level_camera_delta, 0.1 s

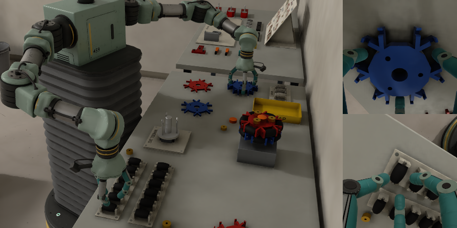R -156 769 864, 0 100 0, 27 0 96, 37, tips 0 -27 146, 23 13 147, -23 13 147. L 361 814 1705, 0 100 0, -10 0 -99, 109, tips 0 63 147, 54 -31 146, -54 -31 146. Base. Camera 1651, 1 50 87, 100 -2 0

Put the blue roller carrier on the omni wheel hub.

R500500500500500500501t500500500i500500500m500500500 L500500500500500500482t500487500i491505500m509505500 B500500500
